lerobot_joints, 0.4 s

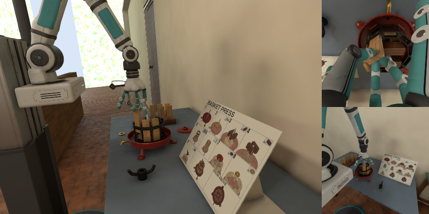R joints 3 16 137 -1 27 -39, 416 -21 229, 0 -1 -100, 80 60 0, 9, tips 0 -13 146, 96 -32 142, 7 10 146, -7 10 145, -92 -30 144. Torso joints 785. Base. Camera 355 -943 470, 19 95 -26, 97 -21 -7
{"j1.pos": 3.3, "j2.pos": 15.8, "j3.pos": 136.6, "j4.pos": -0.7, "j5.pos": 27.4, "j6.pos": -39.4, "grip.pos": 6, "thumb_x.pos": 0.0, "thumb_y.pos": -12.6, "thumb_z.pos": 145.9, "index_x.pos": 96.4, "index_y.pos": -31.6, "index_z.pos": 142.1, "middle_x.pos": 7.4, "middle_y.pos": 10.2, "middle_z.pos": 145.5, "ring_x.pos": -6.9, "ring_y.pos": 10.5, "ring_z.pos": 145.5, "little_x.pos": -92.0, "little_y.pos": -29.7, "little_z.pos": 143.8, "t1.pos": 785.4, "forward.pos": 0.0, "left.pos": 0.0, "turn_left.pos": 0.0}

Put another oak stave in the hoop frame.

{"j1.pos": 3.3, "j2.pos": 23.2, "j3.pos": 136.0, "j4.pos": -1.0, "j5.pos": 20.4, "j6.pos": -39.2, "grip.pos": 0, "thumb_x.pos": 0.0, "thumb_y.pos": -0.7, "thumb_z.pos": 139.0, "index_x.pos": 96.1, "index_y.pos": -31.5, "index_z.pos": 142.3, "middle_x.pos": 4.0, "middle_y.pos": 1.5, "middle_z.pos": 140.5, "ring_x.pos": -2.8, "ring_y.pos": 1.5, "ring_z.pos": 139.7, "little_x.pos": -89.3, "little_y.pos": -29.2, "little_z.pos": 145.3, "t1.pos": 785.4, "forward.pos": 0.1, "left.pos": -0.1, "turn_left.pos": 0.0}
